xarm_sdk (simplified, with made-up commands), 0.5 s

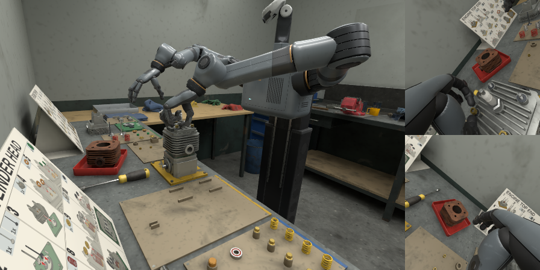R 526 -330 232, -3 0 -100, 99 -10 -3, 96, tips 17 -21 118, 30 113 120, 6 114 121, -19 114 117. L 581 -16 179, -1 0 -100, -82 57 1, 6, tips 16 -31 107, 25 -63 109, 6 -45 65, -13 -42 58. Base. Camera 977 583 379, -62 -73 -29, -77 64 4
right.set_servo_cartesian([526.2, -329.8, 231.8, -178.5, 0.0, 84.2])
right.set_gripper_position(850)
right.move_thumb(17.1, -20.6, 117.8)
right.move_index(29.8, 113.0, 119.7)
right.move_middle(5.6, 114.5, 120.6)
right.move_ring(-18.7, 114.2, 116.8)
left.set_servo_cartesian([580.6, -15.9, 179.4, 179.4, -0.4, -124.4])
left.set_gripper_position(52)
left.move_thumb(16.3, -31.2, 106.9)
left.move_index(25.4, -62.6, 108.5)
left.move_middle(5.6, -44.6, 65.0)
left.move_ring(-13.4, -41.9, 57.8)
base.move(0.0, 0.0, 0.0)

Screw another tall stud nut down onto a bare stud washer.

right.set_servo_cartesian([526.3, -330.0, 231.8, -178.6, 0.0, 84.2])
right.move_thumb(17.0, -20.4, 117.9)
right.move_index(30.0, 112.9, 119.7)
right.move_middle(5.6, 114.7, 120.8)
right.move_ring(-18.4, 114.4, 116.7)
left.set_servo_cartesian([577.8, -15.6, 179.8, 180.0, -0.2, -82.4])
left.set_gripper_position(62)
left.move_thumb(17.0, -29.8, 107.9)
left.move_index(25.1, -62.8, 108.5)
left.move_middle(5.6, -43.7, 73.8)
left.move_ring(-13.3, -40.1, 66.4)
